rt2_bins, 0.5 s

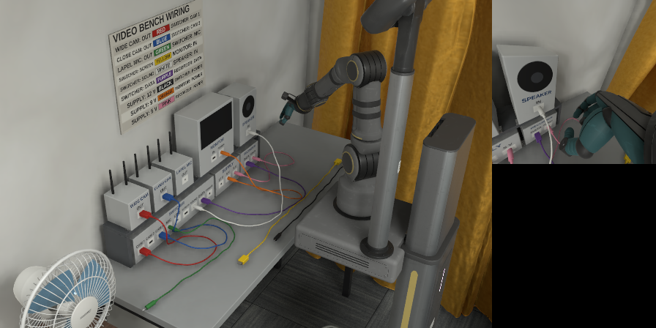R 447 -206 237, 48 26 -84, 46 -89 -2, 12, tips 14 22 90, 14 56 91, 6 37 62. Base. Camera -432 1396 1174, 46 -72 -52, -84 -54 0

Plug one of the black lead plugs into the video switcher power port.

0 114 125 122 132 124 200 217 128 128 128 128 128 128 128 128 128 128 128 128
